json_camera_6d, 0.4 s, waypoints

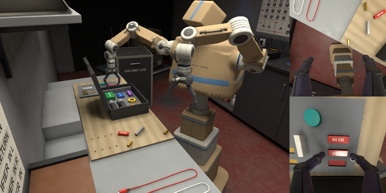R -252 -93 1620, 1 90 44, 94 -15 30, 66, tips 0 -42 146, 0 40 146. L 174 20 985, 1 90 45, -79 -27 55, 126, tips 0 75 146, 0 -74 147. Base. Camera 686, -1 -90 -45
{"right": {"position": [-0.252, -0.093, 1.620], "rotation": [-0.333, -0.413, 0.848, 0.943, -0.151, 0.297], "gripper": 0.066, "thumb": [0.000, -0.042, 0.146], "index": [0.000, 0.040, 0.146]}, "left": {"position": [0.174, 0.020, 0.985], "rotation": [-0.613, 0.357, -0.705, -0.790, -0.266, 0.552], "gripper": 0.126, "thumb": [0.000, 0.075, 0.146], "index": [0.000, -0.074, 0.147]}, "base": [0.000, 0.000, 0.000]}

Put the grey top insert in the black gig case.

{"right": {"position": [-0.356, -0.130, 1.595], "rotation": [-0.332, -0.418, 0.846, 0.943, -0.156, 0.293], "gripper": 0.068, "thumb": [0.000, -0.042, 0.146], "index": [0.000, 0.042, 0.146]}, "left": {"position": [0.173, 0.020, 0.984], "rotation": [-0.612, 0.358, -0.705, -0.790, -0.267, 0.551], "gripper": 0.126, "thumb": [0.000, 0.075, 0.146], "index": [0.000, -0.074, 0.147]}, "base": [0.000, 0.000, 0.000]}
